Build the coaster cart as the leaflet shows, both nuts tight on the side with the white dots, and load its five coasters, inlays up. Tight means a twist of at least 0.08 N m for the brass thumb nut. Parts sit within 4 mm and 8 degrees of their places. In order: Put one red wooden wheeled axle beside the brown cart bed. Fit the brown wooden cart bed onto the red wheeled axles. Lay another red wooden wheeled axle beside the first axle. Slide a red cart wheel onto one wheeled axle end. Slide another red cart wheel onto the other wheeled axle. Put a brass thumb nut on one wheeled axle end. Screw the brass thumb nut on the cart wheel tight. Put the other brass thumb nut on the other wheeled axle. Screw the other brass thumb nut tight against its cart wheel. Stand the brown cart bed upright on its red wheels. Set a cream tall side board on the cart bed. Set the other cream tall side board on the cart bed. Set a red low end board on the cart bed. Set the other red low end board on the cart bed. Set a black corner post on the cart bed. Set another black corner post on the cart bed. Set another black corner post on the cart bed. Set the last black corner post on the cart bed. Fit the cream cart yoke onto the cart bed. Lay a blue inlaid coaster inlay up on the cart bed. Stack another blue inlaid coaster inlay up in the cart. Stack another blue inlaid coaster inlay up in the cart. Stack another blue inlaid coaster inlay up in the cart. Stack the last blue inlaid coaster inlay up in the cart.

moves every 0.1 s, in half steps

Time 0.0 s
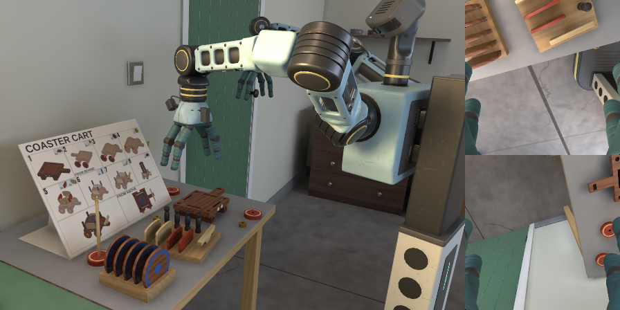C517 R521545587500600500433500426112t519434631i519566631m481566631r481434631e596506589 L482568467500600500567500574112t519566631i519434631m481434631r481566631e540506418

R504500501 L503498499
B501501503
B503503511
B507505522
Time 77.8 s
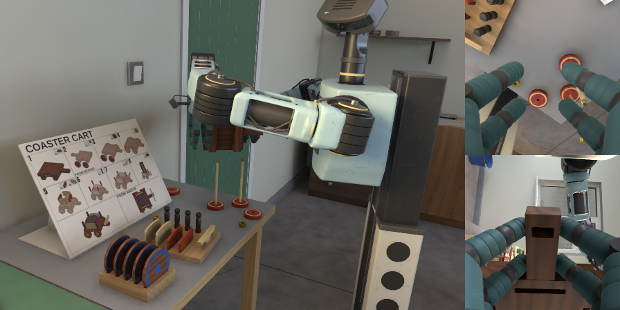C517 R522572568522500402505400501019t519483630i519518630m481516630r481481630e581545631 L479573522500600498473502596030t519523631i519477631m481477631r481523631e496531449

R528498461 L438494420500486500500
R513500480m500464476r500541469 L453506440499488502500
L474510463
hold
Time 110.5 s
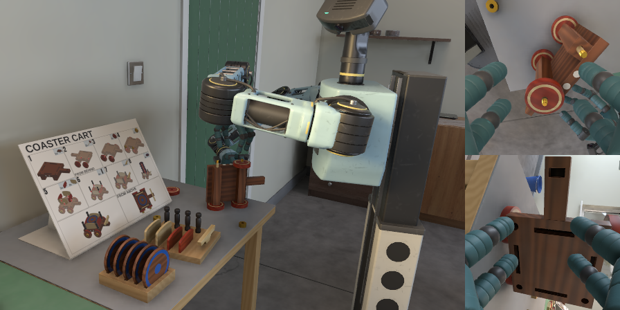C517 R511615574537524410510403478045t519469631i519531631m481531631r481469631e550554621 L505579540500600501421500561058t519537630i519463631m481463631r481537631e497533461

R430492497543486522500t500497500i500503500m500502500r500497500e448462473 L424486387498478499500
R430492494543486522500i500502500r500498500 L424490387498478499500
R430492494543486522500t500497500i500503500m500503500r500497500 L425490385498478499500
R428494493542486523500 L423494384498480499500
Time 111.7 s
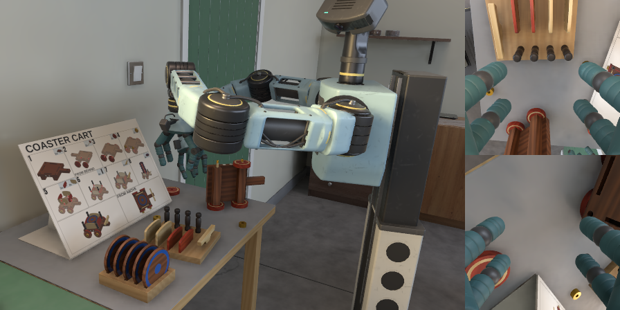C517 R471614572527590466557457431062t519461631i519539631m481539631r481461631e528538601 L471578490500600501405500532058t519537630i519463631m481463631r481537631e500536420

R435502490537484532500i500502500m500502500
R437504489534486532500
R439508491534486532500i500501500
R446512491529486532500e483500467
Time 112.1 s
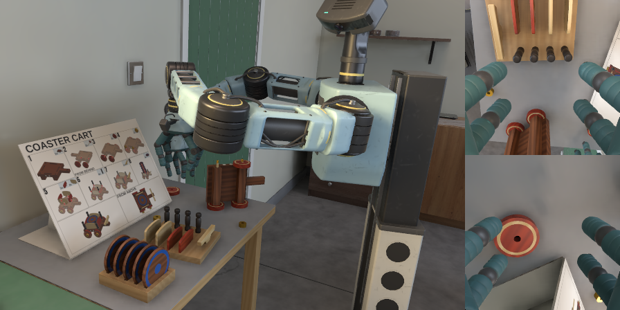C517 R459615571512599488569483430065t519459631i519540631m481540631r481459631e523536593 L471578490500600500405500532058t519537630i519463631m481463631r481537631e500536421

R455518492526488527500e487510472
R473516494517492518500e491516484
Re496512492
hold
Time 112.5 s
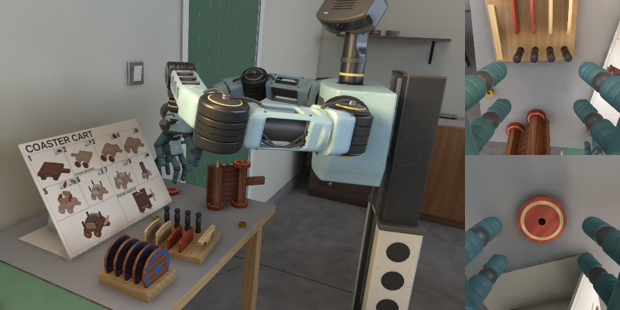C517 R452618570501600500574500433065t519459631i519541631m481541631r481459631e522537590 L471578490500600500405500532058t519537630i519463631m481463631r481537631e500536421

hold
hold
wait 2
R503500502 L502500501
R505500503
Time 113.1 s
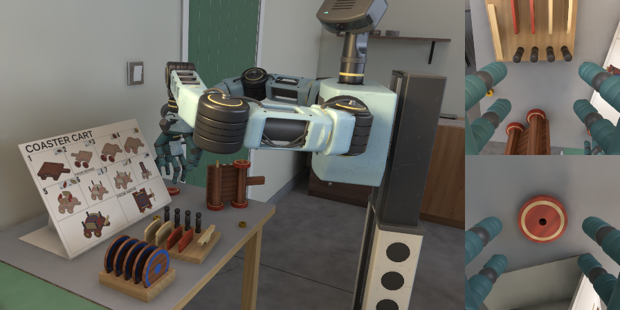C517 R452618570500600500574500433065t519459631i519541631m481541631r481459631e522537590 L471579490500600500405500532058t519537630i519463631m481463631r481537631e500536421

hold
hold
L502498501
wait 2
R504522501
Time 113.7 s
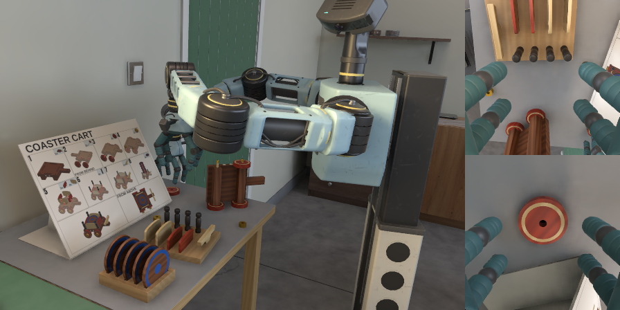C517 R452618570500600500574500433065t519459631i519541631m481541631r481459631e522537590 L471579490500600500405500532058t519537630i519463631m481463631r481537631e500536421

R504546501
R504562501
R503558499
R503540499
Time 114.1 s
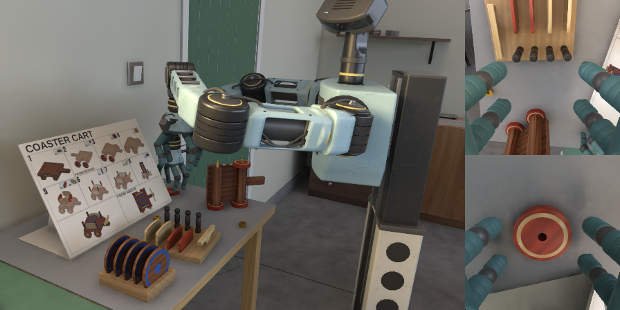C517 R453626570501600500574500433065t519459631i519541631m481541631r481459631e521542589 L471579491500600500405500532058t519537630i519463631m481463631r481537631e500536421

R503522499
hold
hold
hold
Rt499512500i500488500m500488500r500512500
